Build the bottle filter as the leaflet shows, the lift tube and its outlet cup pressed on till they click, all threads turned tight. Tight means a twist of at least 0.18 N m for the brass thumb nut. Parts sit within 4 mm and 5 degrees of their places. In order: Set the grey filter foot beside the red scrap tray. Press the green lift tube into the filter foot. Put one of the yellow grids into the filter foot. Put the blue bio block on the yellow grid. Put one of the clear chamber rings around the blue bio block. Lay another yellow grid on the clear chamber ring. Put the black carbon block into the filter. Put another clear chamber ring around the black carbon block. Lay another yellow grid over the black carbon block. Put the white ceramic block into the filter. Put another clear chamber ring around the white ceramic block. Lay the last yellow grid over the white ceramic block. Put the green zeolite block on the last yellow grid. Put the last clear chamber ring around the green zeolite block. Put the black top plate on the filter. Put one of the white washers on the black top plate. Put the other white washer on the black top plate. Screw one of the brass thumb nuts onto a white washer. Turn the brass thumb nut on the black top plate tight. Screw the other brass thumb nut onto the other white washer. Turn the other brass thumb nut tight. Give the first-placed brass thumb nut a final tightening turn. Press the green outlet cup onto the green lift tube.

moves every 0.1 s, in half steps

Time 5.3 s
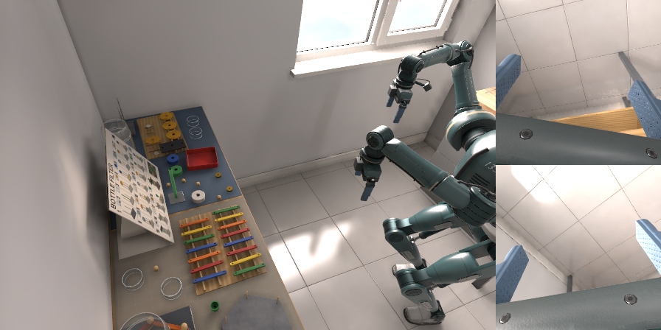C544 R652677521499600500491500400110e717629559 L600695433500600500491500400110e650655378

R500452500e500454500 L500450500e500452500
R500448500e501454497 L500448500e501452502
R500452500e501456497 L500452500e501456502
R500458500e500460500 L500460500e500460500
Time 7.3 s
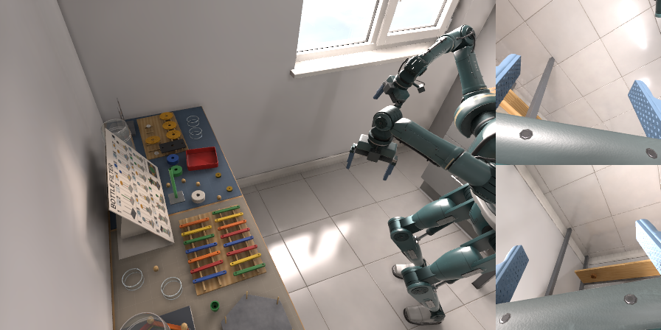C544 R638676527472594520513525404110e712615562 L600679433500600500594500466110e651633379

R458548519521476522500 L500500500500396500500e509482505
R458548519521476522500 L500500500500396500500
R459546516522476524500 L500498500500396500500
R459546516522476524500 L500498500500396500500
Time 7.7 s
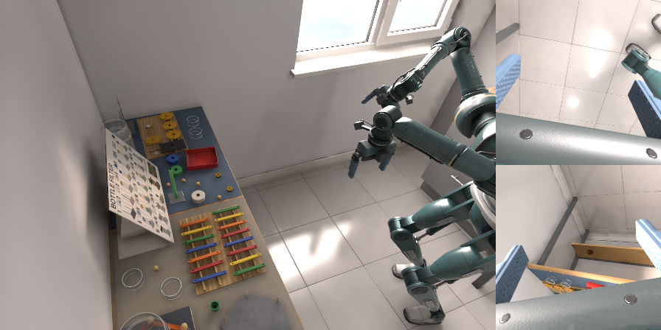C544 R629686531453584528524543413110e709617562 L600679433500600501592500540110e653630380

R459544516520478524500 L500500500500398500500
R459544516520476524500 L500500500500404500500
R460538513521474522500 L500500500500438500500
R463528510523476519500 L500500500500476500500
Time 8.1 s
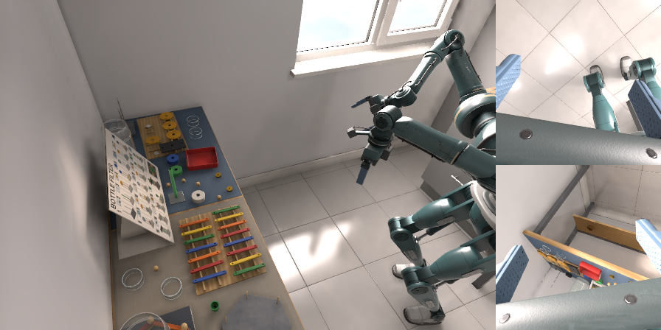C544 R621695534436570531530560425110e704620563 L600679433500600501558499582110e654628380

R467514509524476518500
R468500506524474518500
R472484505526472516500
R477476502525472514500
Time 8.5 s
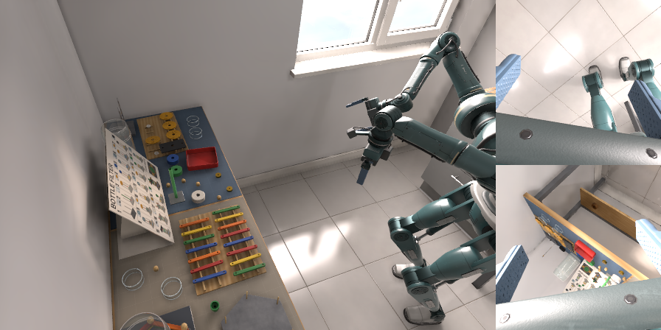C544 R615694535423556529534576444110e701623564 L600679433500600501557499582110e654628380

R479470502527474513500
R481468501527474513500
R480464499527474513500
R480462499526474511500
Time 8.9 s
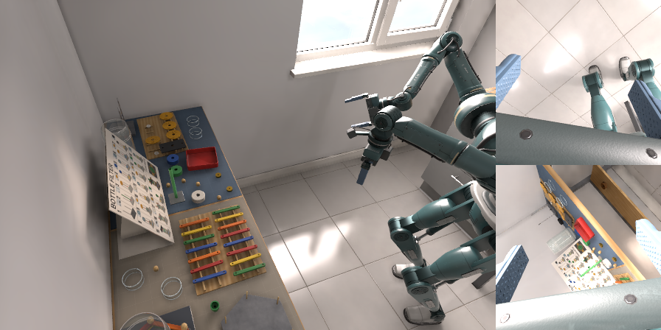C544 R611687535413544523535587466110e704623565 L600679433500600501557499582110e654628380

R480464499526474511500
R482464498526474511500
R487466499524472512500
R490464502524472512500
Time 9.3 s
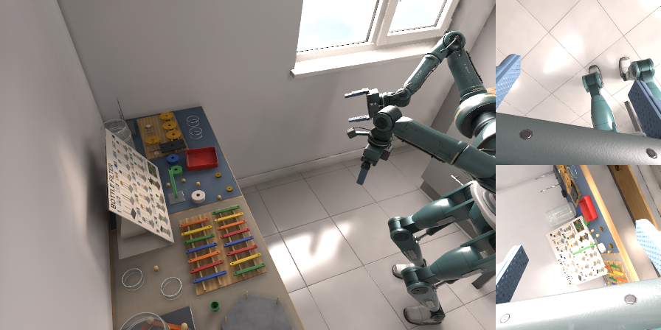C544 R607680535406533512532594490110e709623567 L600679433500600501557499582110e654628380

R497466503526472511500
R506466504526472511500
R520466507525472509500
R532466511523470508500
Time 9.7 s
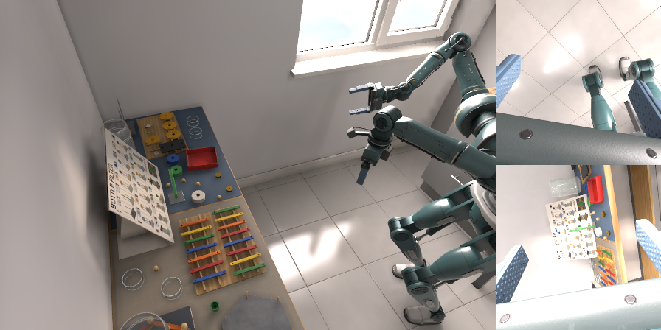C544 R610672536403525499524596514110e718626572 L600679433500600501557499582110e654628380

R541466512523470508500
R548468513523470508500
R551468514523470508500
R551468514523470508500
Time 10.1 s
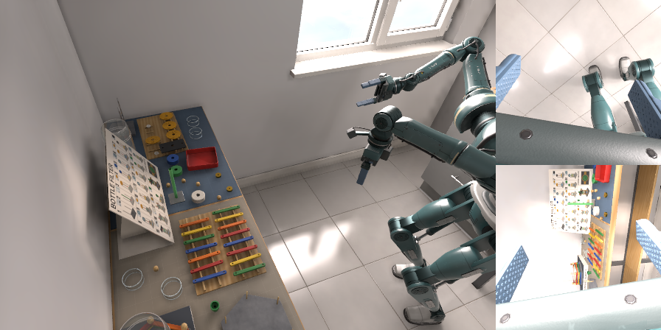C544 R620666539404521481513593535110e737631575 L600679433500600501557499582110e654628380

R551468514522470506500
R551468514522470506500
R552468516524470508500
R552470516524468508500
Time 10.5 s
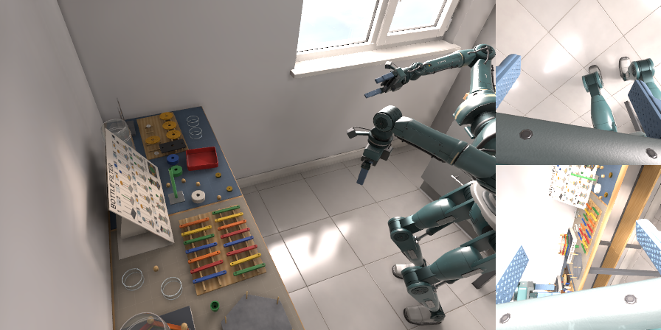C544 R631659542409520464499586552110e753639575 L600679433500600501557499582110e654628380

R552470516522468506500
R553470514522468506500
R554470513522470506500
R553470514522470506500
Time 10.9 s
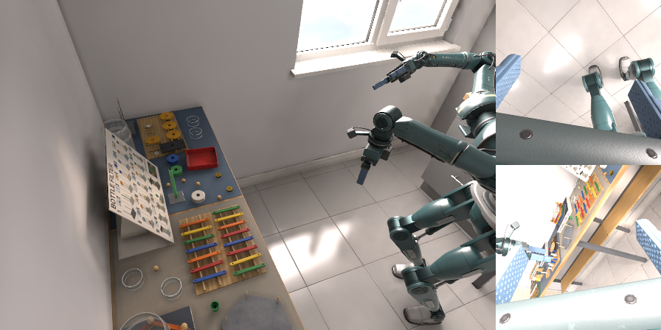C544 R642653545418524449482575563110e762646574 L600679433500600501557499582110e654628380

R542476514519476505500
R530484510512482504500
R516492502507490502500
R504496500
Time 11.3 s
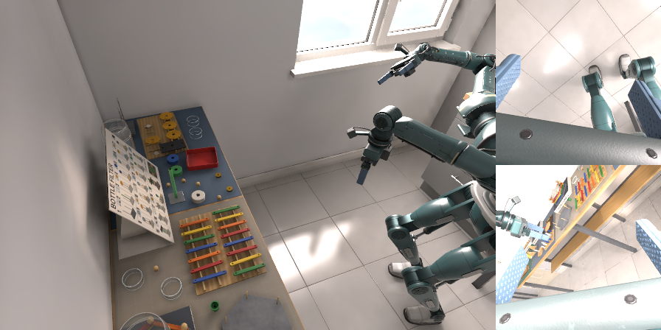C544 R648650547423527442473569567110e764649574 L600679433500600501557499582110e654628380

hold
hold
hold
B503499501
B507497502
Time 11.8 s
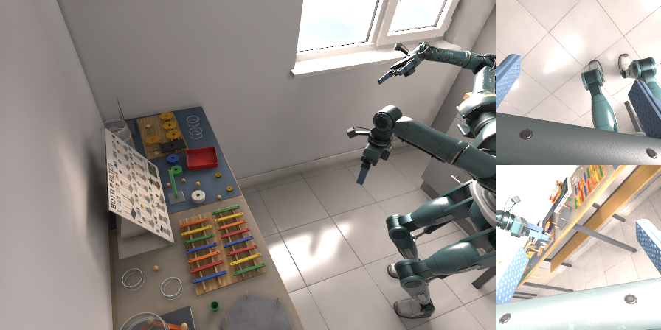C544 R647650547423527442473569567110e763649574 L600679433500600501557499582110e653628380

B513495504
B519492506
B525490508
B530488510
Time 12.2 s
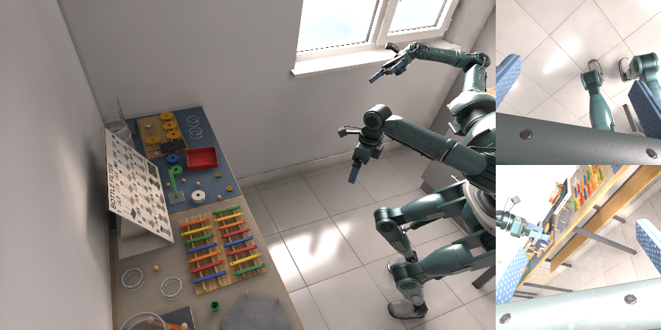C544 R637650549424527441472569567110e754648578 L592679434500600501556499583110e648628383

B536486511
B540485513
B545483514
B548481516
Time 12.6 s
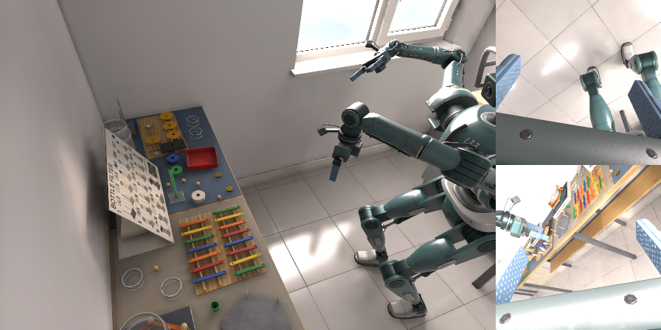C544 R616650553426527438469569566110e734648586 L575679437500600501552499585110e634628387

B552479517
B556478518
B560477519
B563477520
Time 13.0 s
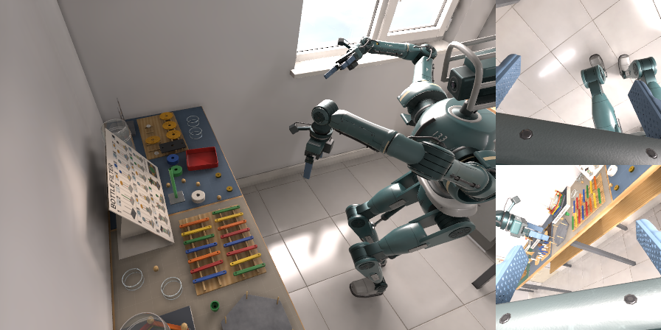C544 R587650558430527434466569564110e704648597 L553679439500600501548499588110e615628393

B565476521
B568474521
B570473522
B570473522
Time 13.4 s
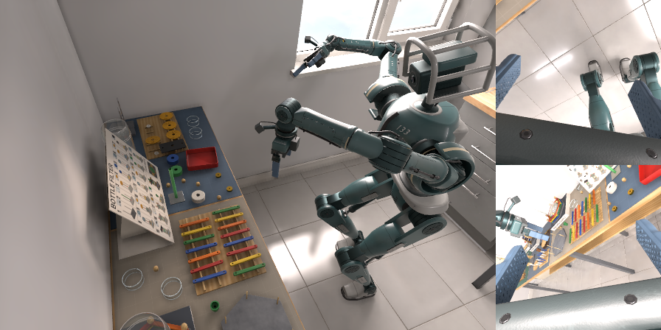C544 R553651561434527429462569561110e667648607 L526679441500600501542499591110e591628398

B570473523
B572473523
B572473523
B571473522
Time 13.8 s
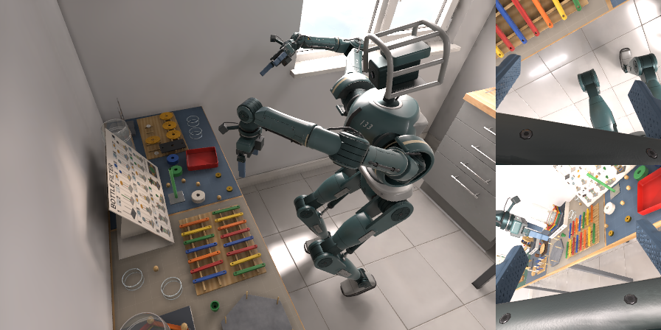C544 R516650562439527425458569559110e628648616 L498679440500600501536499593110e566628402

B570473522
B568474522
B567475522
B565476521
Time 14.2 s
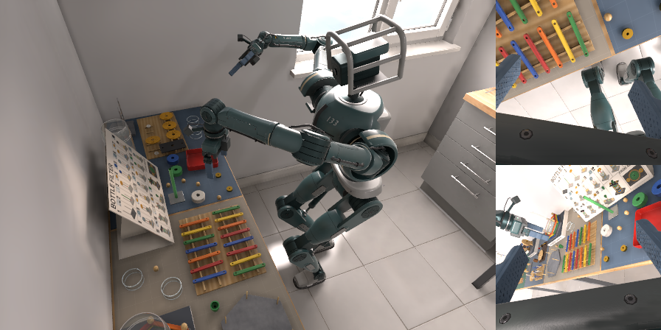C544 R482650561444527422454569556110e589648621 L471679438500600501530499595110e541628404

B562477519
B559477519
B555478518
B551480516
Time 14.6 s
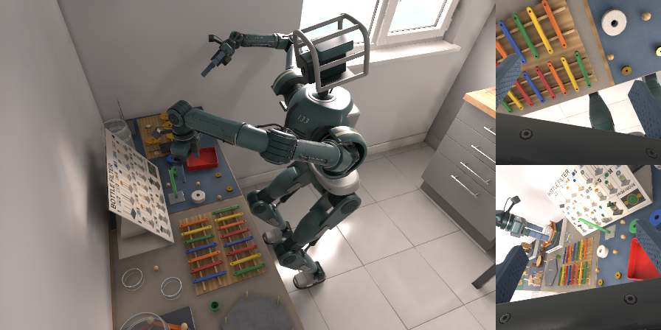C544 R453651558448527419451569553110e556648624 L449679435500600501525499597110e520628405

B546482514
B542484513
B537486512
B532488511
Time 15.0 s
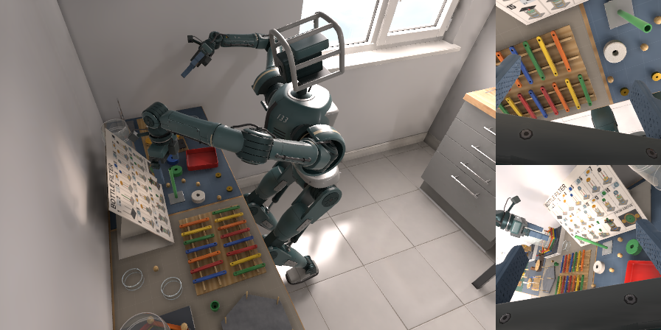C544 R433650555451527417449569552110e532648625 L433679432500600501521499598110e504628404

B527489509
B522491507
B516493505
B510496503
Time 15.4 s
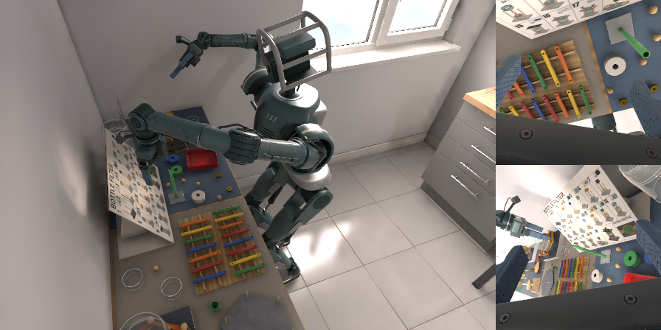C544 R422651553453527416449569551110e518648625 L425679430500600501519499598110e496628404

B505498502
hold
hold
hold
hold
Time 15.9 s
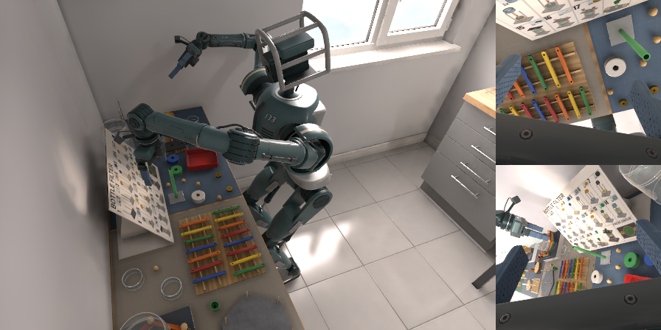C544 R422650553453527416448569550110e517648625 L425679430500600501519499598110e495628404

Re496522506
Re490534508
Re488536507
Re485538506
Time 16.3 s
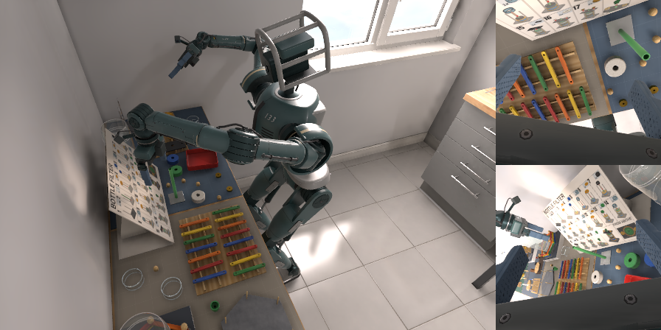C544 R422650553453526416448569550110e515654627 L425679430500600501519499598110e495628404

Re487536505
hold
hold
hold
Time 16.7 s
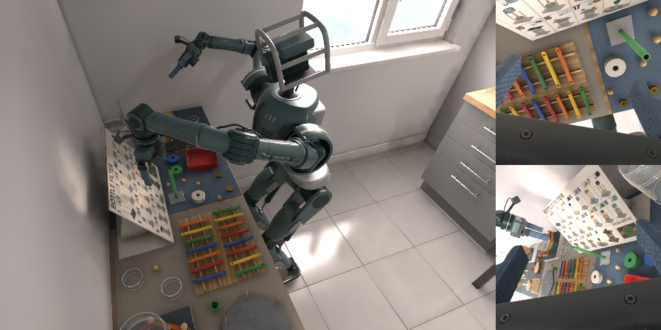C544 R422650553453527416448569551110e513658627 L425679430500600501519499598110e495628404

R487506501504500500500
R470514505509502501500
R443526509518506502500
R422536514524508501500
